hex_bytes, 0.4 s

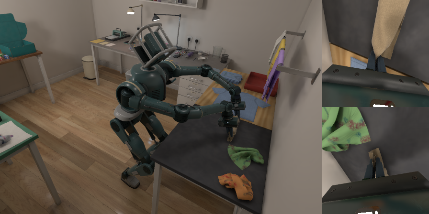R 499 797 888, 33 93 -18, -80 37 48, 5. L 611 795 1075, 30 93 -21, -80 36 48, 4. Base. Camera 1592, 4 57 82, 100 -6 0

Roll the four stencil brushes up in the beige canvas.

7F76B09188968097FCFFF7F96AE91888A7F6805FF6800800800
